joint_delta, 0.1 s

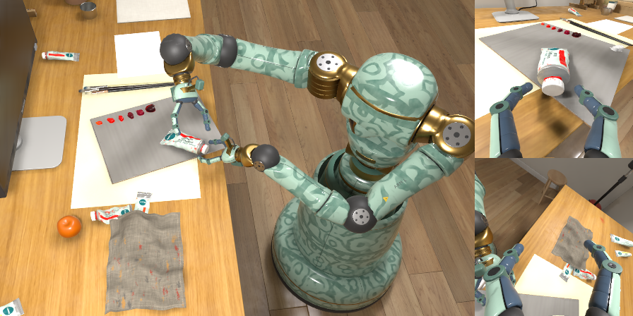R joints 93 74 -44 92 118 -80 29, 463 -281 210, 47 66 -58, 87 -27 40, 68, tips 0 -40 96, 0 39 97. L joints 71 -14 -73 82 -135 39 -82, 373 -321 24, 16 -91 -37, -98 -18 0, 47, tips 0 29 97, 0 -29 97. Torso joints 144. Camera 959 180 971, -51 -35 -79, -61 79 4

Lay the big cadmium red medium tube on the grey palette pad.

R500500500500500500499501i500500500 L482539506561479505518499t500500500i500500500
